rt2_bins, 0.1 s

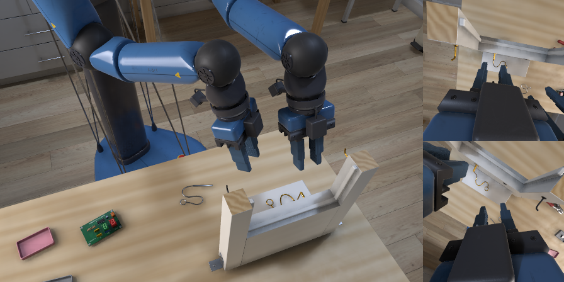R 618 -77 260, 33 9 -94, 31 -95 2, 31. L 701 14 253, 35 -10 -93, -40 -91 -6, 28. Base. Camera 857 -413 832, -44 43 -79, 69 72 1

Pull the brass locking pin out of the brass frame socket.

0 128 128 121 128 128 128 170 128 128 121 128 128 128 178 128 128 128
